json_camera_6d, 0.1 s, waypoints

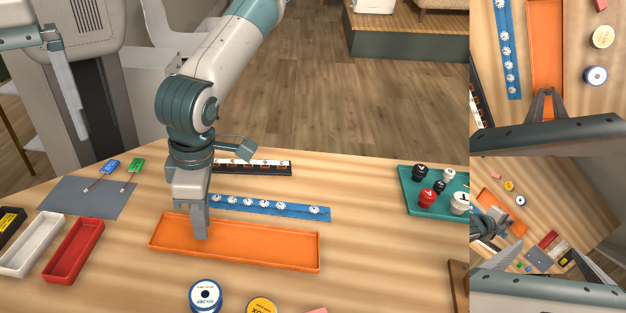R -263 -17 413, 1 78 63, -90 28 -34, 128. L -61 131 621, 1 78 63, -7 63 -78, 19. Camera 520, -1 -78 -62
{"right": {"position": [-0.263, -0.017, 0.413], "rotation": [0.441, 0.557, -0.704, -0.898, 0.283, -0.338], "gripper": 0.128}, "left": {"position": [-0.061, 0.131, 0.621], "rotation": [0.997, 0.032, -0.063, -0.069, 0.627, -0.776], "gripper": 0.019}}

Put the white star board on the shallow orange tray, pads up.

{"right": {"position": [-0.262, -0.017, 0.413], "rotation": [0.441, 0.557, -0.704, -0.898, 0.283, -0.338], "gripper": 0.128}, "left": {"position": [-0.061, 0.139, 0.628], "rotation": [0.998, 0.030, -0.064, -0.068, 0.622, -0.780], "gripper": 0.013}}
